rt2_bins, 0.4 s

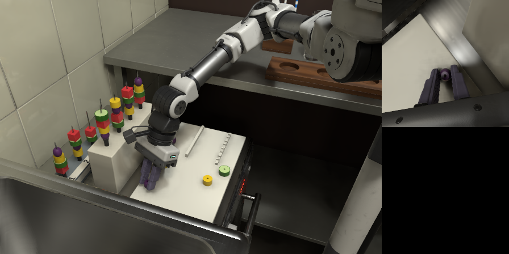R 567 247 30, 0 38 -93, 100 0 -1, 20. Base. Camera 54 607 664, 57 -57 -59, -70 -71 1

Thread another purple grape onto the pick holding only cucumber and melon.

0 128 128 140 128 128 128 218 128 128 128
